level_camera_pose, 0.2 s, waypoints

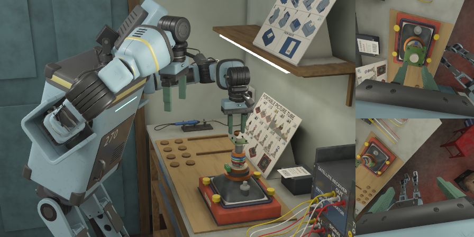R -14 400 1250, 0 100 0, -34 0 -94, 110. L 209 621 1569, 0 100 1, -98 0 -18, 36. Base. Camera 926, -1 34 94, 100 2 0
R496600562500600500466500406110 L552655642500600501402500482036 B500500500

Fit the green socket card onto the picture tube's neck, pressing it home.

R496600563500600500466500406110 L544649657500600501400500507073
